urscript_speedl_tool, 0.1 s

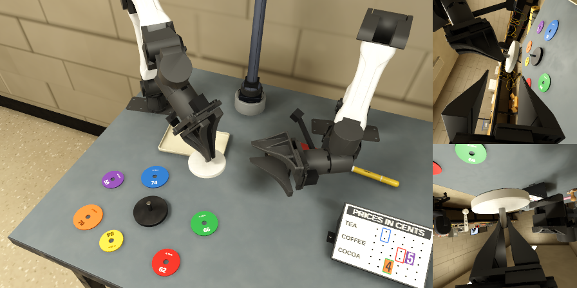R -19 540 479, 55 61 -57, 70 3 71, 9. L 85 549 497, -99 1 -11, 1 100 4, 54. Camera 711, 0 72 69, 100 1 0

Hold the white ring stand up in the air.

speedl(in_tool([-0.019, 0.016, -0.002, -0.15, 0.02, -0.07]), a=5) # right
rq_move(255) # right
speedl(in_tool([-0.004, 0.007, 0.003, -0.01, 0.00, -0.03]), a=5) # left
rq_move(71) # left
